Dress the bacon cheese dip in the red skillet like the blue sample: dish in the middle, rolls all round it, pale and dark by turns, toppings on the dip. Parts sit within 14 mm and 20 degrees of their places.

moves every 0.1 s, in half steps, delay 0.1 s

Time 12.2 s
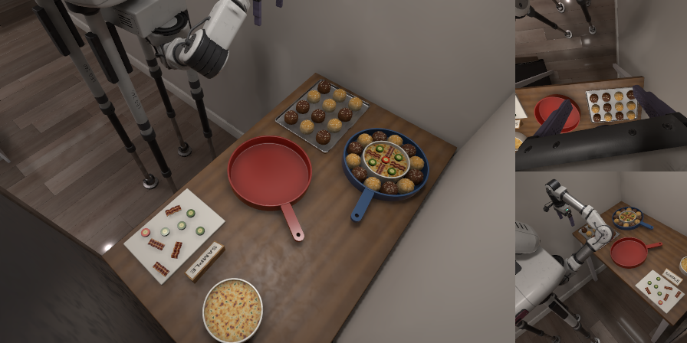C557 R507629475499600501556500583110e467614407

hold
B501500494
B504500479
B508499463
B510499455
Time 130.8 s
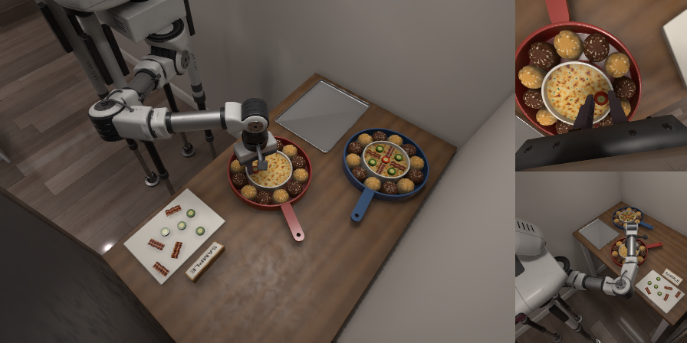C557 R498692375499600500410499457025e407641380

R548510525
R522504511
hold
R500500500
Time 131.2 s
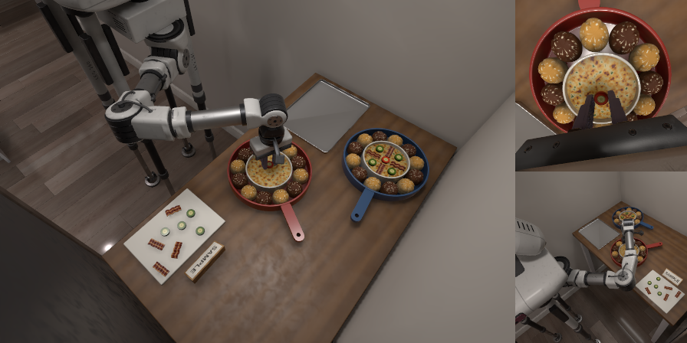C557 R507694379499600500410499457025e417641378

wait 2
R498510499501498498500
R498520499
R498526499
R500524500500500500505
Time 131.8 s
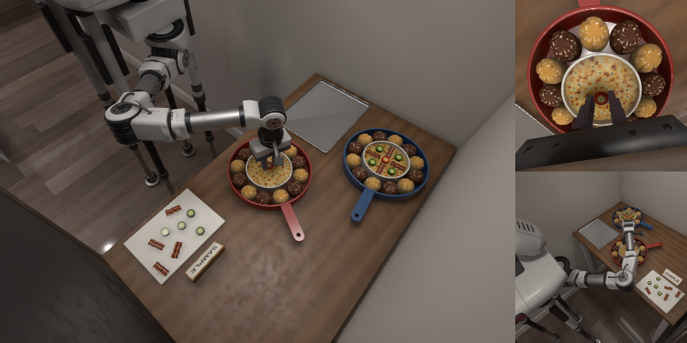C557 R507696379500600500410500456025e417642378

R500516500
hold
hold
hold
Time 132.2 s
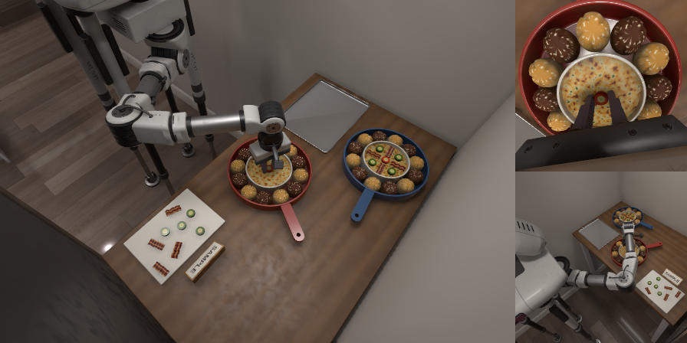C557 R507699379500600500410500456030e417644378

hold
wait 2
R498484499
R495466496500502500508
R483456483500508500500
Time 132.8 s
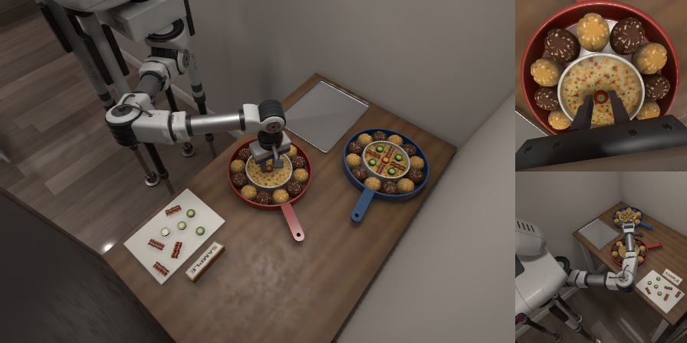C557 R507697379500600500410500456030e416643378

R466458465500514500500
R441472442500518500500
R424486427500522500500
R417496420500524500500
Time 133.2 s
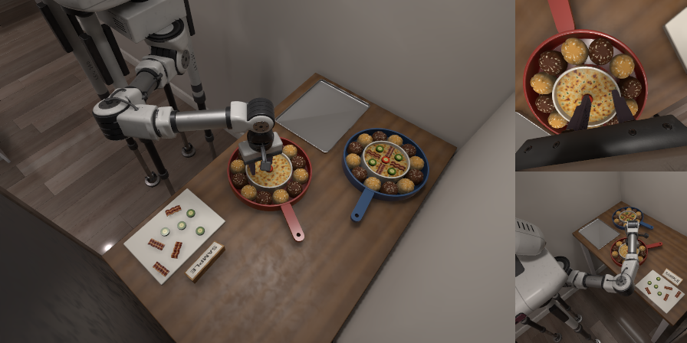C557 R498690370500600500406500466038e410639379

R417498417500524500500
R417500417500524500500
R417502417499524502500e452510515
R416508419499524502500
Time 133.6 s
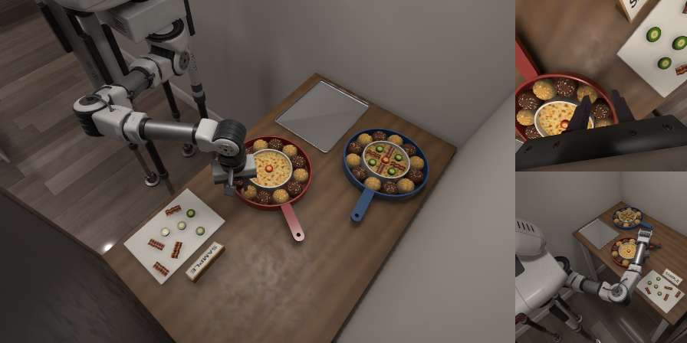C557 R478690351500600500401500485038e395640383

R417514420500524500500
R419520421500524500500
R425524426499524502500
R442522443499518502500
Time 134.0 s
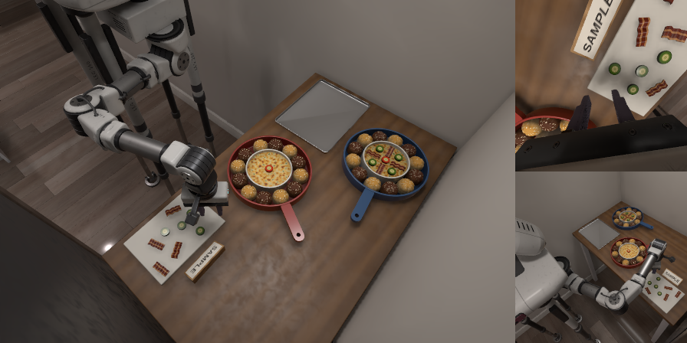C557 R464693337500600501400500500038e389643385

R463516463500510500500
R481508481
R495502494
hold
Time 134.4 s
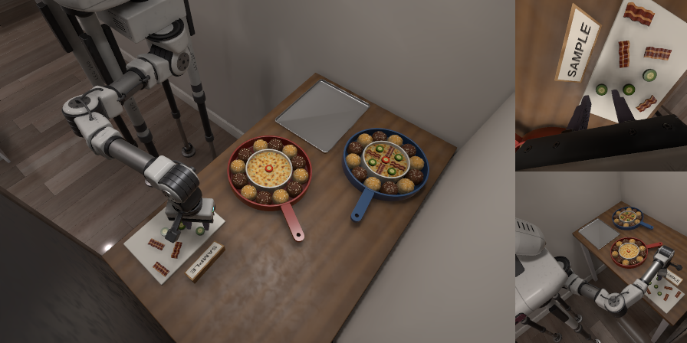C557 R457696330500600501400500507038e387644386

hold
hold
R500508500498502499500
R499516502
R499530502
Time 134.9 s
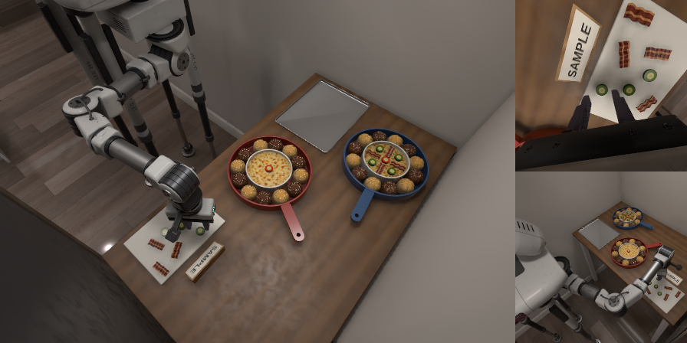C557 R457697330501600500400501508038e386645386

R500538500
R500536500
R500526500
R500512500499500502500
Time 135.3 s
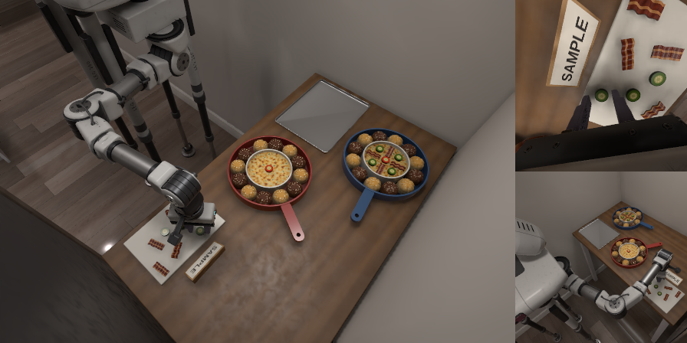C557 R457703330501600500400501507038e386648386

hold
R500500500
R500500500500500500487
hold
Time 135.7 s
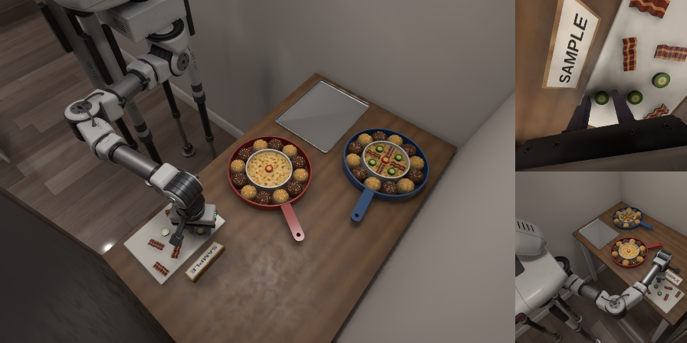C557 R457705330500600499400500507038e386648386

hold
hold
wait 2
R499486502
R500468503
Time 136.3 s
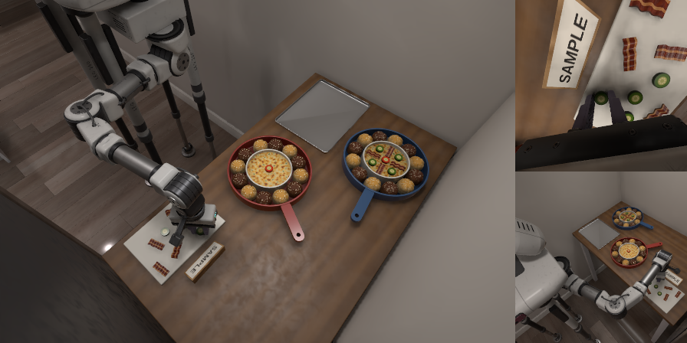C557 R457705330500600499400500507025e386648386

R509446509500502500500
R521436518500506500500
R541444535500508500500
R558460550500508500500
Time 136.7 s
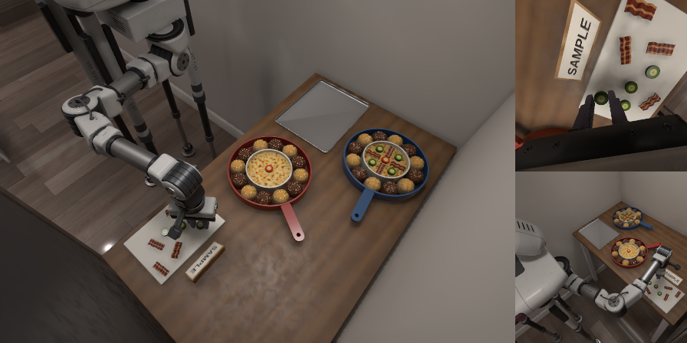C557 R459695332500600499400500509025e387643386

R574480561501506498500
R579494568501508498500e535496486
R583502570500508500500e539502484
R583502570500508500500e543496485
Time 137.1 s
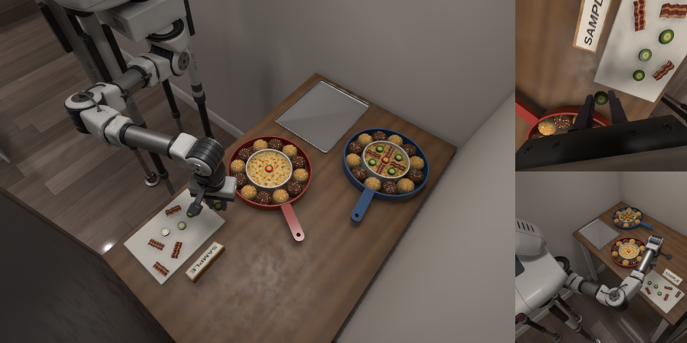C557 R473689344500600500401500515025e392640385

R583506570500508500500
R581510569501508498500
R578514567501508498500
R571516562501508498500
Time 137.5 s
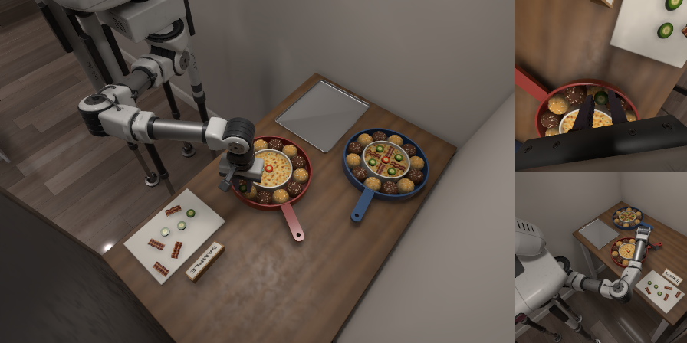C557 R492691360500600499402500521025e405638381

R555514547
R536510532500502500500
R517506515
R506502505
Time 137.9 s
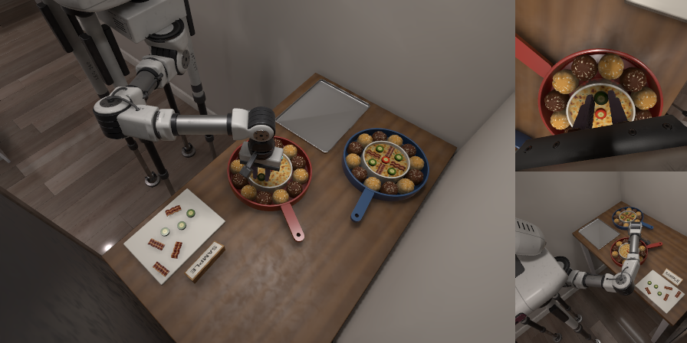C557 R501693369500600499403500525025e411638379

hold
hold
hold
R498510499
R497520500
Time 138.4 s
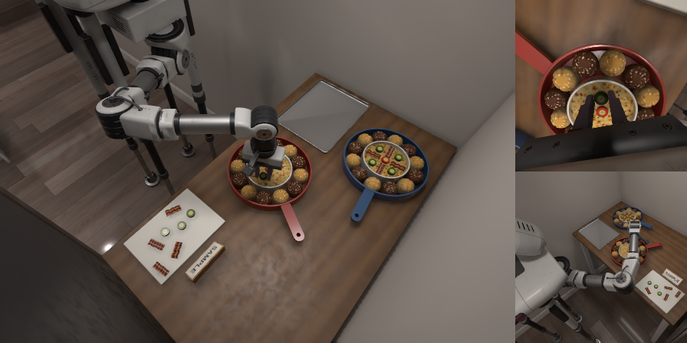C557 R502694369500600499403500525025e412638379

R497526500
R500524500500500500505
R500516500
hold
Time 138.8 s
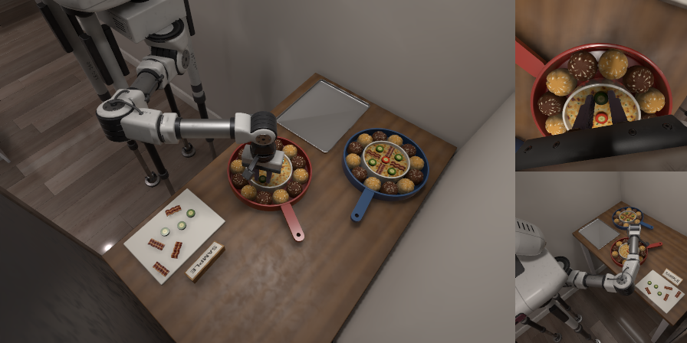C557 R502699369500600499403500525025e412640379

hold
R500500500
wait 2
R500484500
R497466498500498500507
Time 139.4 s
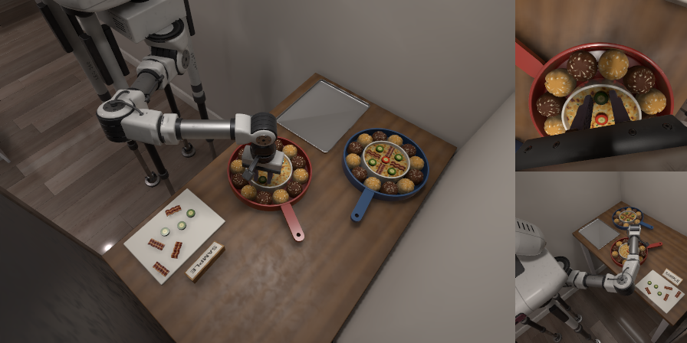C557 R502699369500600500403500525030e412641379

R477456488500492500500
R452458477500484500500
R423472463502478501500e435504514
R404486455502474501500
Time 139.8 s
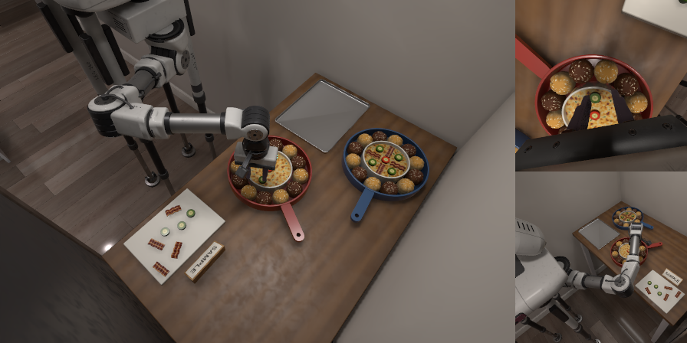C557 R493690365500600500401500515037e404638381

R393498449500472500500
R393500449500470500500
R393506449499470502500
R393512449500472503500
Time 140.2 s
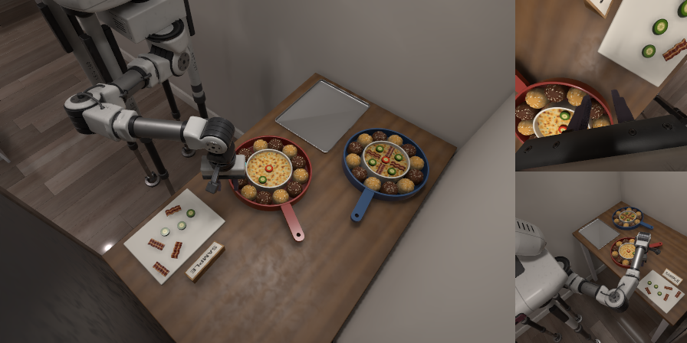C557 R473690356501600500400501496037e391640385

R395520451500472503500
R403524454500472500500
R426524466500480500500
R452518477499488502500
